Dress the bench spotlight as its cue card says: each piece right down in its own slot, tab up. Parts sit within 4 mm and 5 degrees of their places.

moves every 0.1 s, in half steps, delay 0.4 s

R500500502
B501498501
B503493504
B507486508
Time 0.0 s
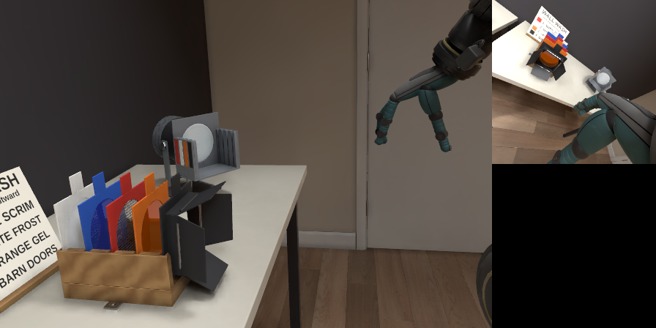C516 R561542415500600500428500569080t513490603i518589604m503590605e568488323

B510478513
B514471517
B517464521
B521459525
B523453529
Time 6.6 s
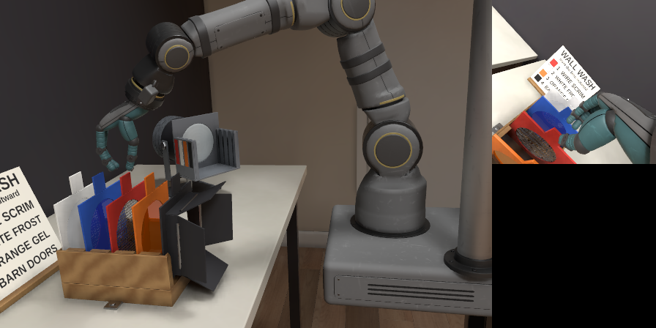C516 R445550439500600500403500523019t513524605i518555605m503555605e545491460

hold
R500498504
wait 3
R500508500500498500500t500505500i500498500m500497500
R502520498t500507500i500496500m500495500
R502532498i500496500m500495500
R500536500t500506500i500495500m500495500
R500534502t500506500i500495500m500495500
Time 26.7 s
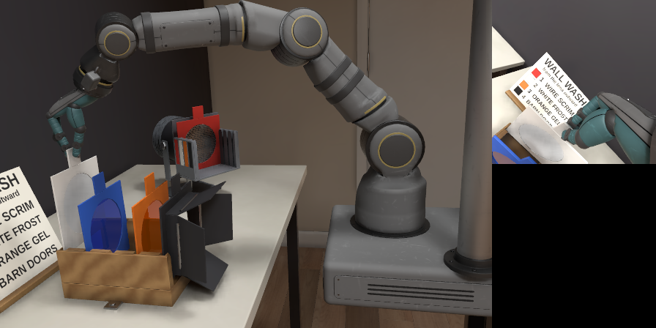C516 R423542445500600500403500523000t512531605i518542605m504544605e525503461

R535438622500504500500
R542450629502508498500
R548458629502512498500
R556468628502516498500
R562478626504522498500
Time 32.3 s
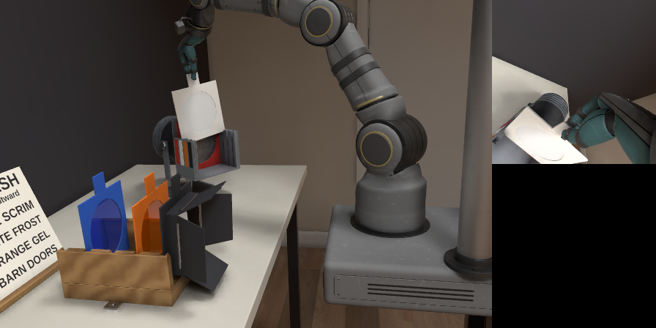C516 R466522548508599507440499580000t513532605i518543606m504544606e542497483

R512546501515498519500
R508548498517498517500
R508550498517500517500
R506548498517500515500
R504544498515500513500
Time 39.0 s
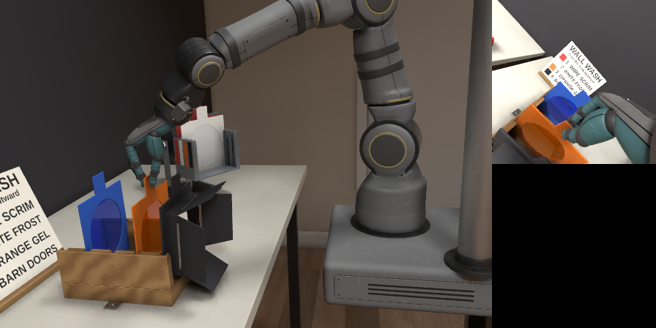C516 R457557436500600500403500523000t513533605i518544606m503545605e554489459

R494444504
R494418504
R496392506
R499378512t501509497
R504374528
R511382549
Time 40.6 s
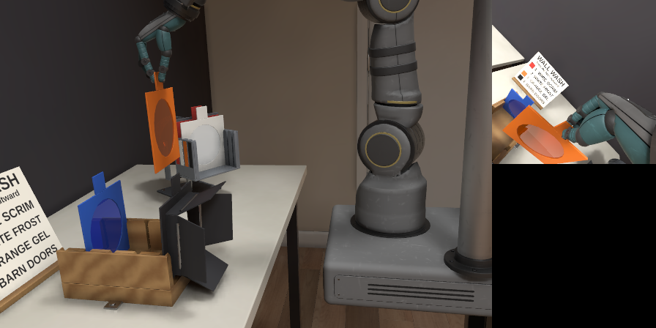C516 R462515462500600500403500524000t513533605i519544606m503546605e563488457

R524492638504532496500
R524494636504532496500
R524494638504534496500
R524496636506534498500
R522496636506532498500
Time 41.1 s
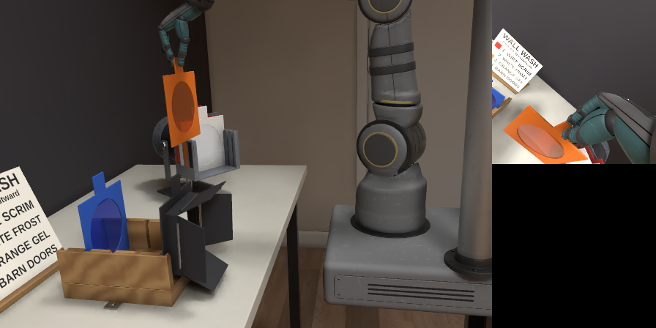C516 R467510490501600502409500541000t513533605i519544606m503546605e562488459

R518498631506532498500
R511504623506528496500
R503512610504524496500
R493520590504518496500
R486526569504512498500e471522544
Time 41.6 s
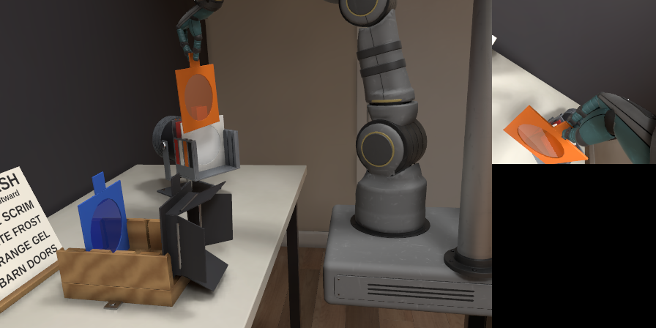C516 R472509519504600504421501561000t513533605i519544606m503546605e557489467

R483526547504506498500e480518533
R484522531
hold
hold
R498500502
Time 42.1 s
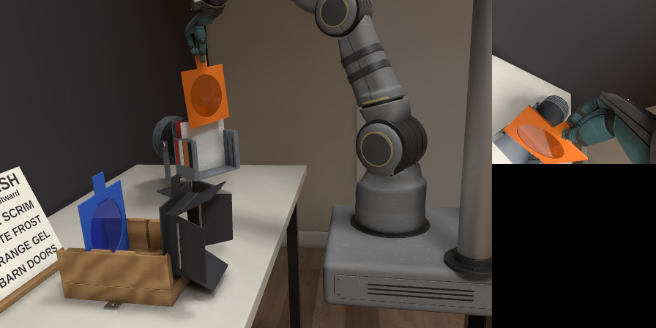C516 R473512541507600506432501573000t513533605i519544606m503546605e548493477

hold
Rt502510496
hold
R500502500500504500500
R500504498502508498500
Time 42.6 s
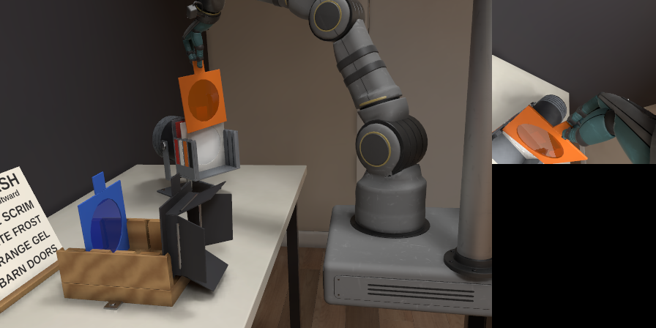C516 R471514545508599507433500574000t513533605i519544606m503546605e546495480

R500508498504512498500
R500510498504516496500
R500512498502514498500
R500512500
R500514500
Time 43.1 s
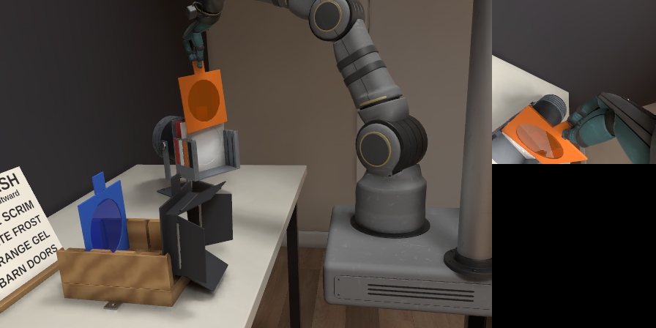C516 R471515545508599507434500575000t513533604i519544606m503546605e546495480

R498514500
R496512498
R494510496
R492510494
R491512491
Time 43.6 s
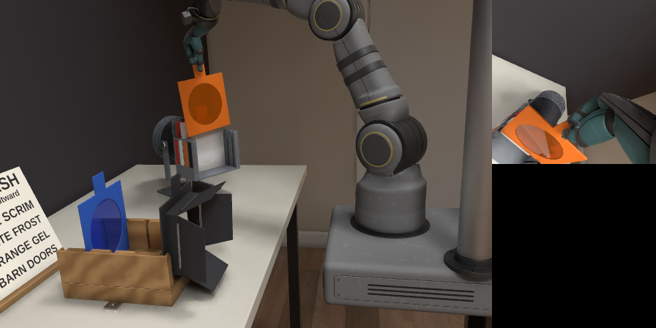C516 R471517544510599508440499580000t513533604i519544606m503546605e546494479

R492516494
R496522498t504509497m501497498
R498522500498500500500
hold
hold
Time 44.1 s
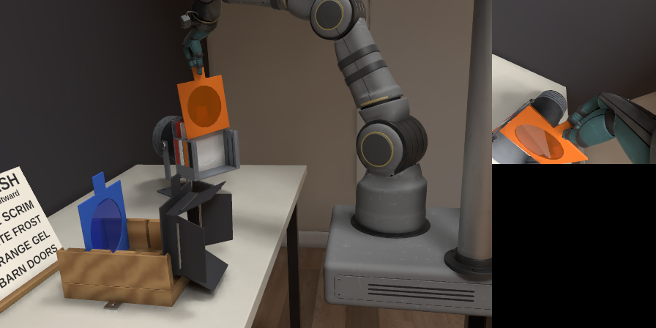C516 R470519544509599509440499580000t512533604i519543606m503546605e546494478

hold
hold
R496502500
R498494500
R498484500
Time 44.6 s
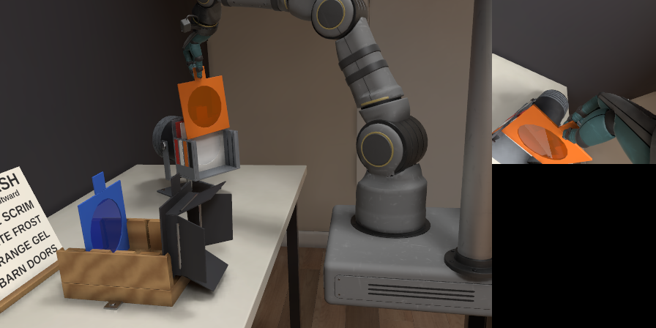C516 R470521543509599508440499580000t512533604i519543606m504545605e547494478

R502476500500498498500
R504474500
R506478500500498498500
hold
R502494502500500498500
R500498502
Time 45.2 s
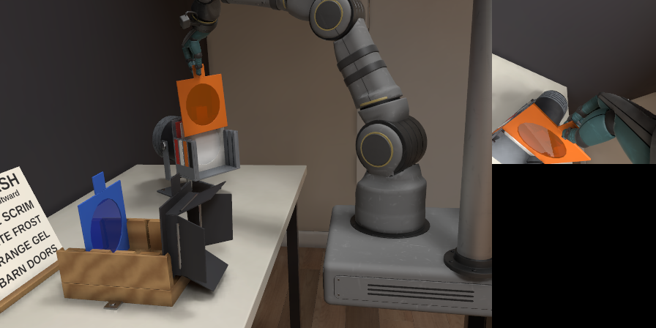C516 R470518543510599508440500580000t513533604i519543606m504546605e546494478

hold
hold
R498504502
R496510504502500498500
R494514506502500496500
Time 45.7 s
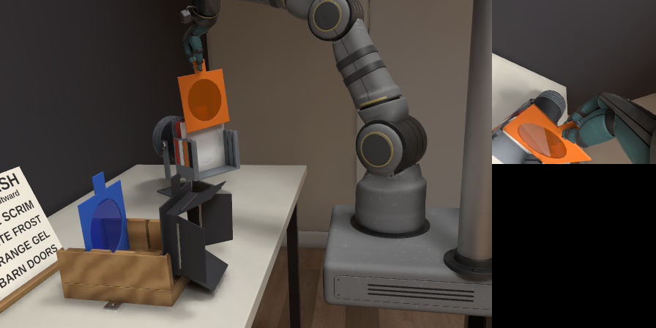C516 R471516543511599508440500580000t513533604i519543606m504546605e545494479

R494516506504500496500t504509497
R496514506
R498512502
R498512500
R498512498
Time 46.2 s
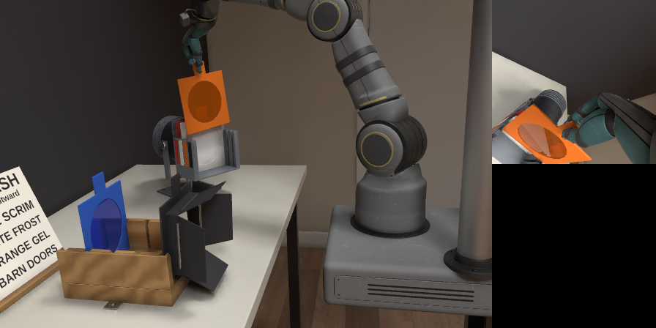C516 R470518544512599509440500580000t513533604i519543606m504546605e545495479

R496512496
R494510496
R492510494
R492510494
R496514498
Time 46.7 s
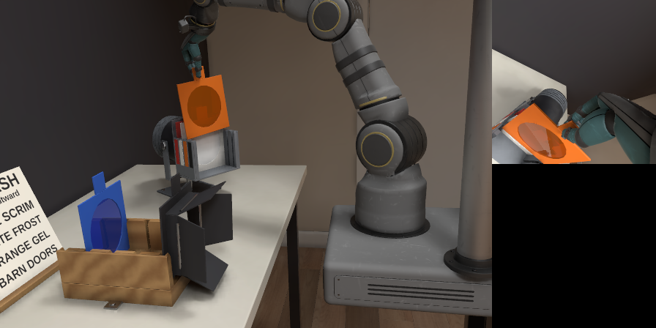C516 R470521544513599510440500580000t513533604i519543606m504546605e545495479

R500514500498500502500
R502512502
R502506502
hold
hold
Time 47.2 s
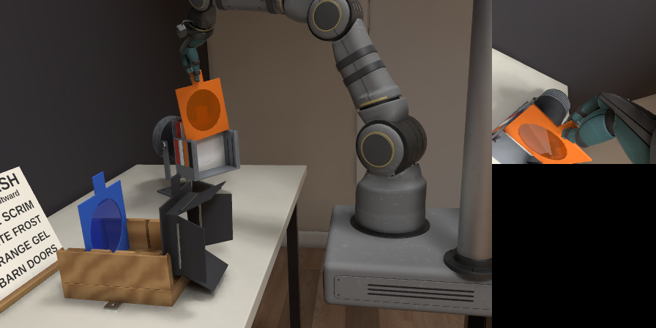C516 R469523543513599510440500580000t513533604i519544606m504545605e545494478

R504506502502500504500
R510514503503498510500
R518524503503498516500
R522530503505498518500
R520536503507498520500
R516540503511496521500
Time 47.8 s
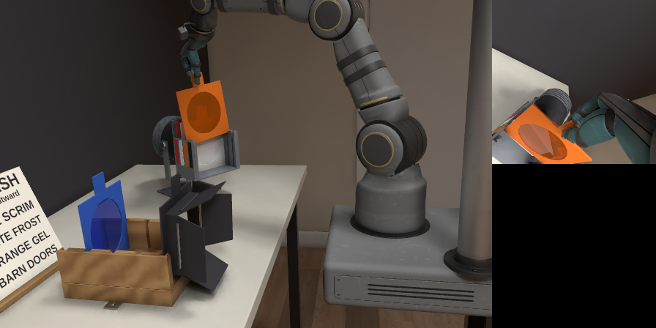C516 R469525543512599509440499580000t513533604i519544606m504545605e546494478

R512544501513498519500
R508548500515498517500
R506548498517498515500
R506548498517498515500
R504544498515498513500
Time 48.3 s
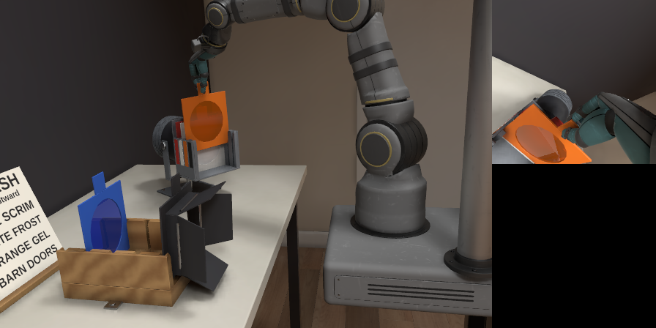C516 R472531544499599514439488578000t513533604i519544606m504546605e554490472

R502540498511498511500
R500536498508500506500
R500530498504500504500t503507498i499494498m500499499
R500520498t501502500i499498500m500499500
R502510498t500499500i500500499m500501500
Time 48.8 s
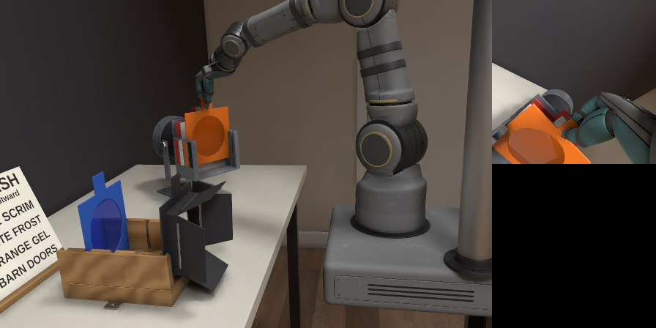C516 R473541544487596525440472575000t514533604i519544606m504546605e558489467

R504504496t500499500i500501500m500501500
R504504496t500498500i500501500m500502500
R504502496t500497500i500502500m500502500
Rt500495500i500505499m500504499
Rt500497500i499505498m500504499
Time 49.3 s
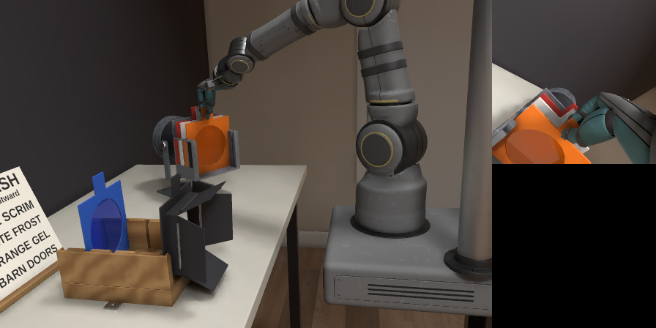C516 R474546544484594528441467574001t513532605i519545606m504546605e558489467

R500500500i499505498m499504499
Ri499502499m499503500
Ri500500501m499503501
R500488502t499496500i500502501m499507501
R500470500m499508501
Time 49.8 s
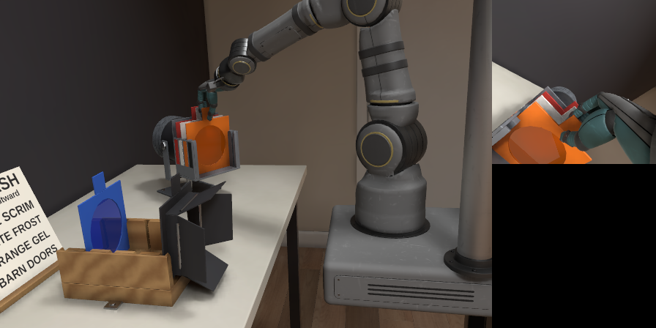C516 R474547543484594528441468574010t513528605i519551605m504551605e559488466

R500442492
R501414478500496500500m500506501
R501414448498492498500m501499500
R497434412494484494500m501496500
R493464381493480492500
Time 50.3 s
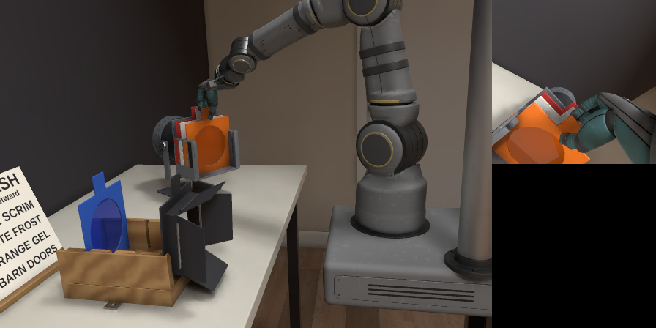C516 R475545543484594529441467574017t513525605i518554605m503555605e560488466

R490486365491476489500m500497500
R490498361491474489500
R489502359491474489500
R489504359491474489500
R489504359491474489500
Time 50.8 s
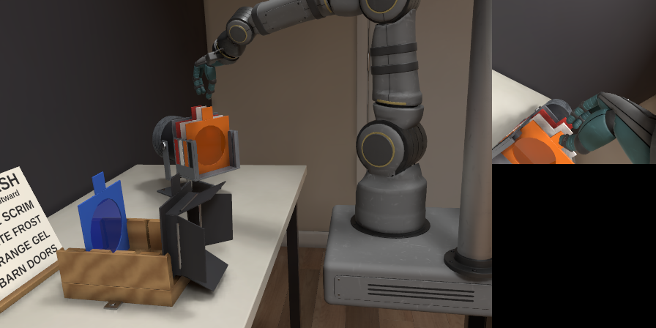C516 R474531530484595526435470570019t512524605i518555605m504557605e566488459

R489504359491474489500
R491504359491474489500
R491504359491476489500
R489504359491476489500
R489502359491474489500
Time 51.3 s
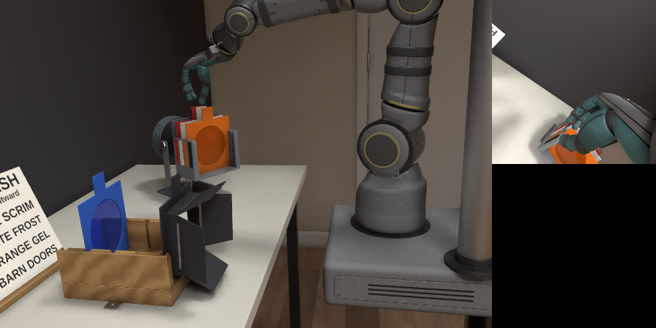C516 R472531500487598517422479558018t512524605i518555605m504555605e574488452

R488504361491474489500
R488504361491474489500
R488506361491474489500
R490518369491476491500
R491534387491480491500
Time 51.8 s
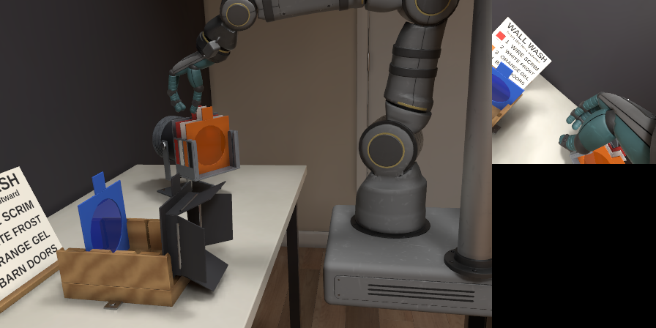C516 R471532470492599510411489544018t512524605i518555605m504555605e577489451

R493554413492484494500
R494570441494488496500
R496574468
R499568486
R498548496
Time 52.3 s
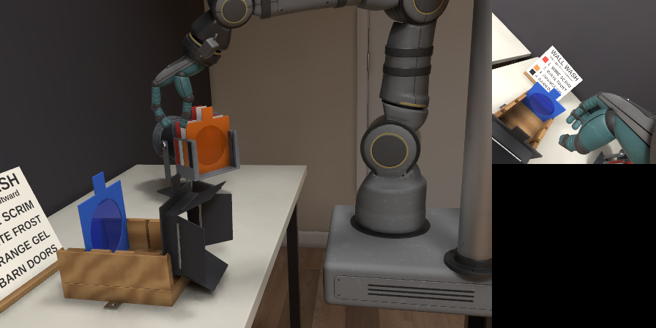C516 R469535442498600503404497528018t512524605i518555605m504555605e572488453

R500526500
hold
hold
hold
hold
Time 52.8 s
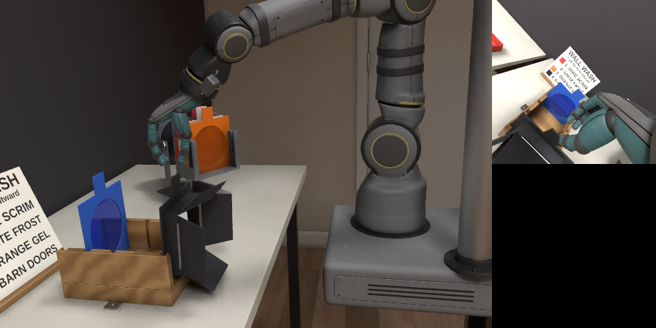C516 R468549433500600500403500523018t512524605i518555605m504555605e568488454

hold
hold
R498500504
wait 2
R500510502t500505500i500495500m500495500
R500520502500498500500
R500532502t500506500i500494500m500495500
R500538502t500505500i500494500m500495500
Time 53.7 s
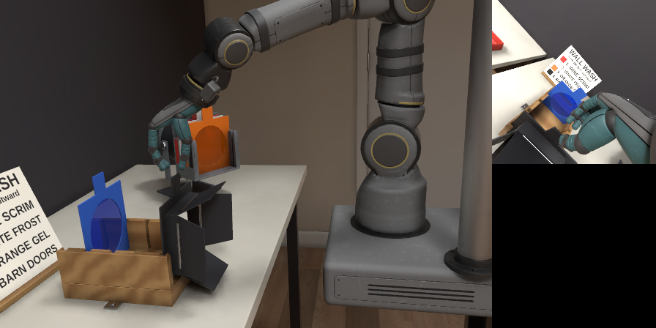C516 R468550434500600500403500523018t512524605i518555605m504555605e568488454

R500536502t500505500i500494500m500495500
R500528502t500505500i500494500m500495500
R500516502t500506500i500495500m500495500
Rt501504498i499497498m500499499
Rt501509496i499495497m500499498
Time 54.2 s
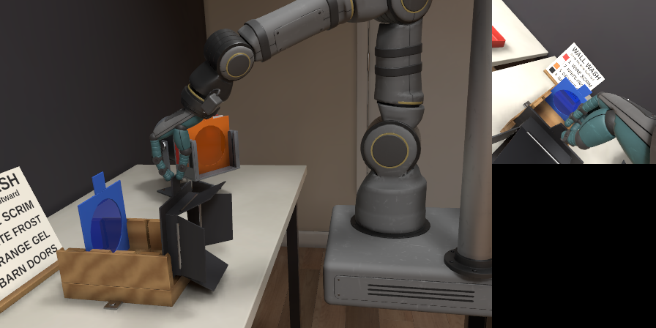C516 R468555434500600500403500522005t512530605i518548606m504548605e567488454

R498502502t502513494i499493496m500498498
hold
Ri499492497m500497499
Rt501511496
hold
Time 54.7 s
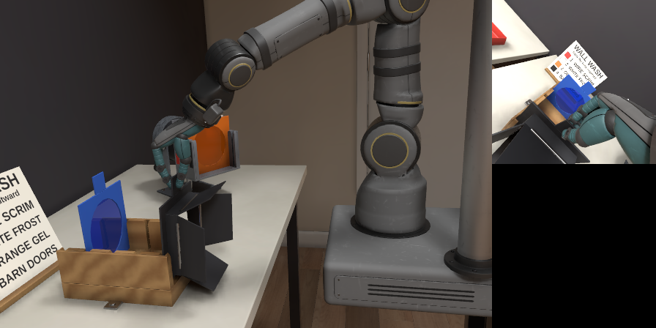C516 R468558434500600500403500522000t513533604i518545605m503545605e566488454

R498492502
R496482502
R496458502
R500430502
R508402502
R516382505e537502484
R523372515
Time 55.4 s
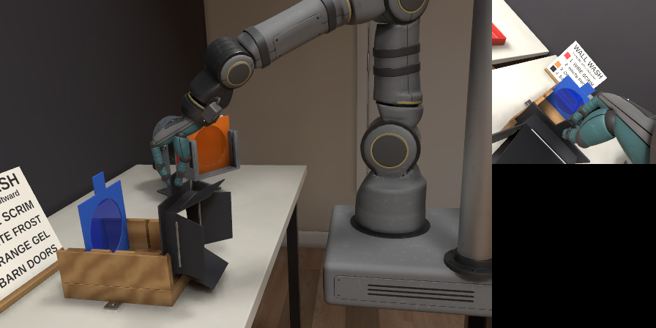C516 R468557434500600500403500522000t512533604i517544605m503545605e566488454

R528374534t501510496i500493497
R528386560
R529404586
R529422608500502498500i500494498
R529436622500504498500
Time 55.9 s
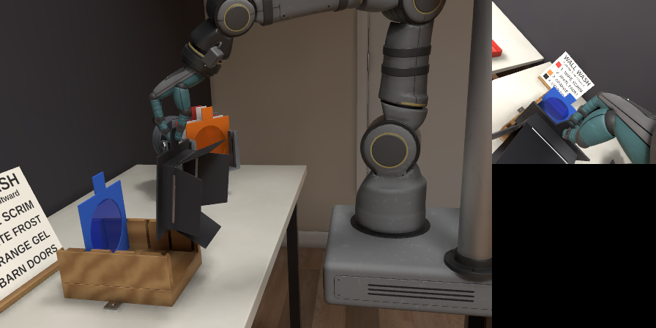C516 R471535435500600500403500523000t512533604i517544605m503545605e572488452

R524448630502510498500
R522458636502514498500
R518466637504520498500
R515476641504526496500
R511484641506532496500
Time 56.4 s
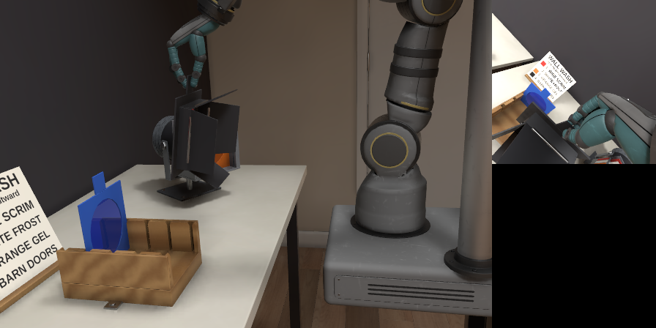C516 R477517454500600500403500524000t512533604i518544605m503545605e579489452

R509490643506536496500
R507492643506538496500
R507494643506538496500
R507496643506540496500
R507496643506540496500
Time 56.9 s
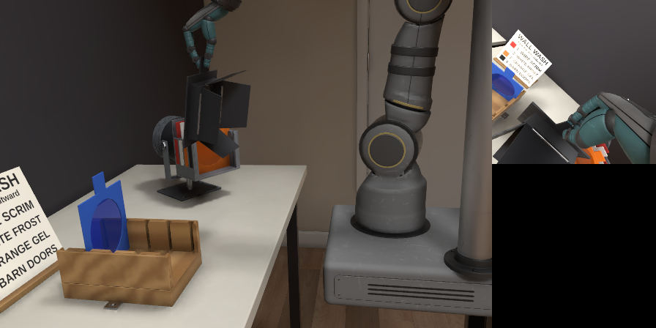C516 R480511483502600503408501540000t512533604i518544605m503545605e577489453

R504500636506538496500
R500506628506534494500
R495514610506528494500
R491522590506522496500
R486526563506514498500
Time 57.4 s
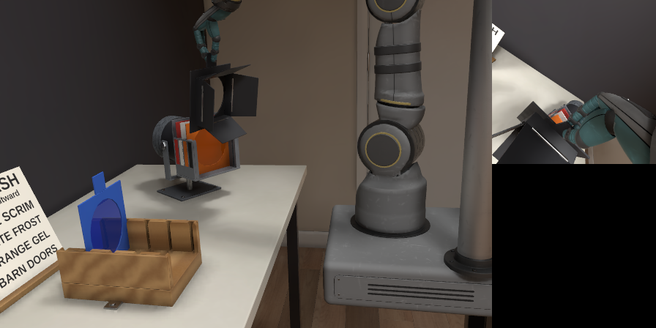C516 R482510513506600505423501564000t512533604i518544605m503545605e567488459

R485526543504508498500
R489518523
R493510512
hold
hold
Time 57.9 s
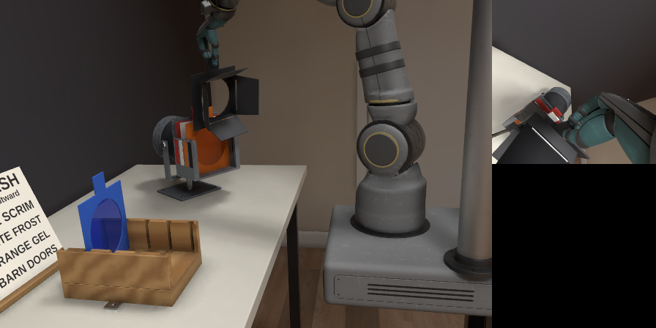C516 R481514533510599508435500576000t512533604i518544605m503545605e557489467

hold
hold
hold
hold
R500498498
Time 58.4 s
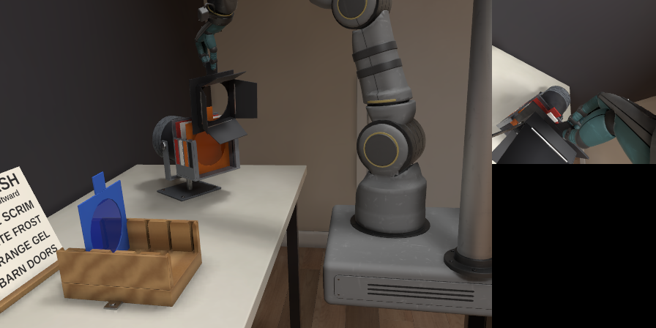C516 R480516535510599508436500577000t512533604i518544605m503545605e555489468

hold
hold
hold
hold
R500504500502502498500
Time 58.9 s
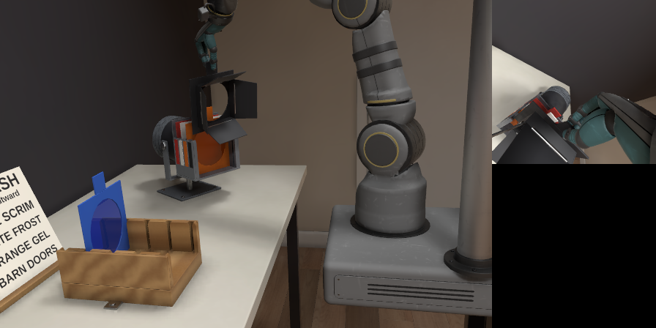C516 R480516535510599508436500577000t512533604i518544605m503545605e555489468

R500508500502504498500
R498510500
R500510500502504498500
R498512502
R498512502500502500500
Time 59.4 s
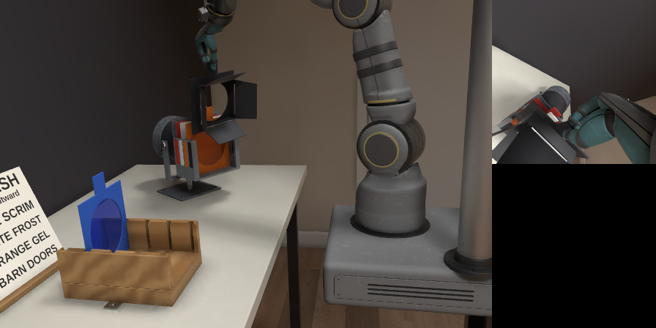C516 R480517535511599509436500577000t512533604i518544605m503545605e555489468

R498512502
R496512500
R494510498
R492510496
R490510495
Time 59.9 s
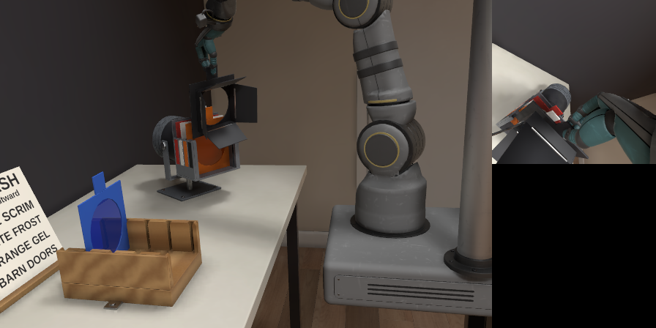C516 R480519535511599509438500578000t512533604i518544605m503545605e555489468

R492510496
R494512500
R500512504
R502510504
hold
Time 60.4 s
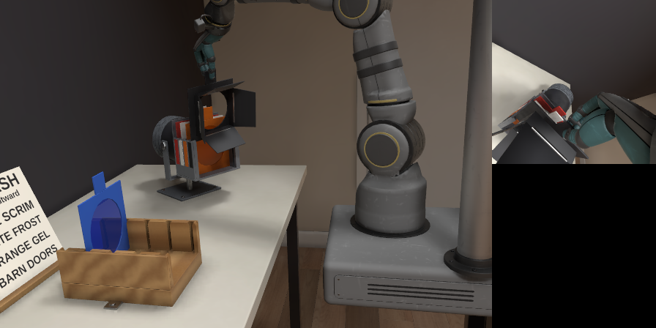C516 R478522534511599509438500579000t512533604i518544605m503545605e555489468

hold
hold
R495508514494498502500
R492520526492498504500
R490534539490496507500
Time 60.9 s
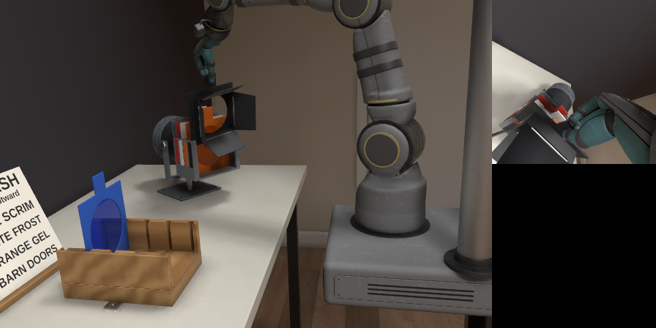C516 R478524534511599509438500579000t512533604i518544605m503545605e555489468

R489542541491496509500
R494540530499496512500
R499536514509498515500
R504530502515498517500
R504528498519498517500
R504528498519498517500
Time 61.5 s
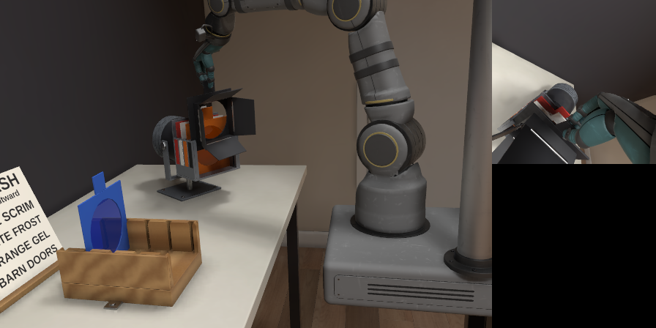C516 R477529539508600504437502577000t512533604i518544605m503545605e553490471

R504530498519498517500
R504530496519498517500
R504530496519498517500
R504528498517500515500
R502528498513498513500
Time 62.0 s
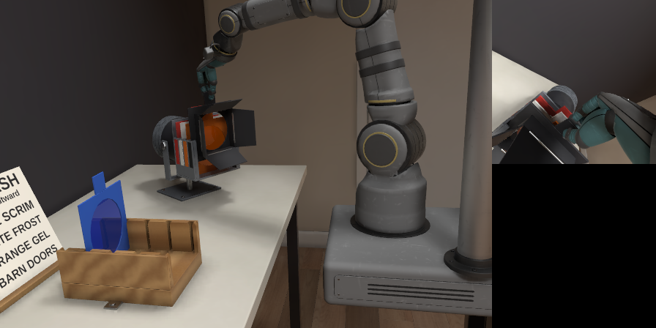C516 R477536541496599514436487576000t512533604i518544605m503545605e558489467

R502528498507498508500
R500528498t501507498i500495498
R500520498502500502500t500502499i500498499m500499499
R502512498t500499500i500501500m500501500
R504504496t500499500m500502500
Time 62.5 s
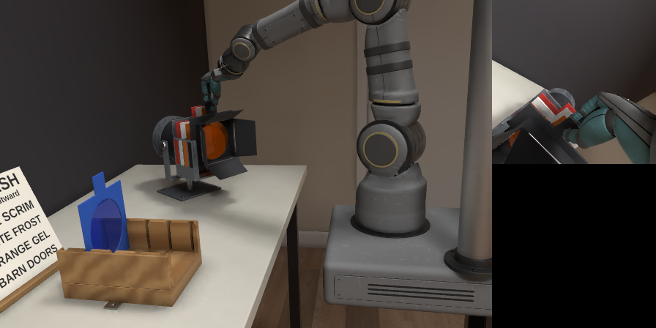C516 R477542541485595526438470572000t512533604i518544605m503545605e562488464

R504504494t500498500i500502500m500502500
Rt500497500i500502500m500502500
R502502496t500496500i500503500m500503500
Rt500498500i499502499m500503499
hold
